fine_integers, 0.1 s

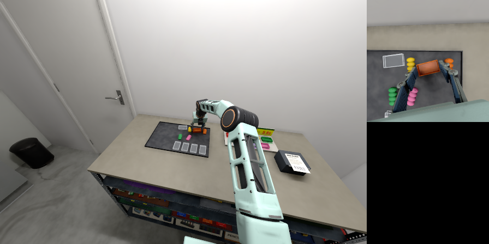R 766 182 41, 33 9 -94, 25 -97 0, 67. Base. Camera 5 151 666, 79 15 -60, 18 -98 0
76618,18163,4052,-30251,-3838,-5339,6675,0,0,0

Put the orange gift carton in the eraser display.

76618,18163,4452,-30253,-3834,-5339,6653,1,13,0
